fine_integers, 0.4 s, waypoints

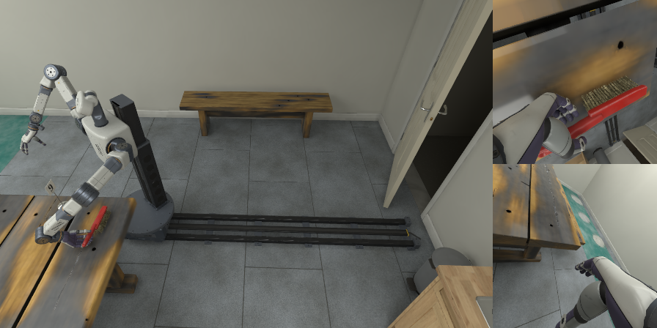R 372 -459 171, 0 0 -100, 100 0 0, 96, tips 15 -12 123, 21 106 124, 4 106 125, -13 107 122, -28 104 102. L 448 335 58, -87 47 -16, -6 22 97, 39, tips 15 -20 124, 21 -74 125, 4 -73 126, -13 -74 121, -28 -76 109. Base. Camera 542 1613 1523, -52 -48 -71, -67 74 -1
37203,-45864,17120,22214,22212,2,9600,1493,-1204,12306,2111,10565,12424,394,10633,12532,-1255,10669,12163,-2814,10436,10223,44832,33532,5833,8590,-17478,-13534,3860,1523,-1997,12435,2123,-7380,12521,376,-7333,12555,-1285,-7397,12136,-2768,-7603,10936,0,0,0

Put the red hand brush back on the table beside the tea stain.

37219,-45876,17104,22216,22214,3,9600,1492,-1200,12307,2113,10562,12425,393,10631,12533,-1256,10666,12164,-2815,10434,10224,48526,31506,8694,8577,-17481,-13538,3872,1505,-2003,12437,2120,-7388,12518,379,-7354,12561,-1279,-7399,12127,-2758,-7548,10930,-14,15,-2
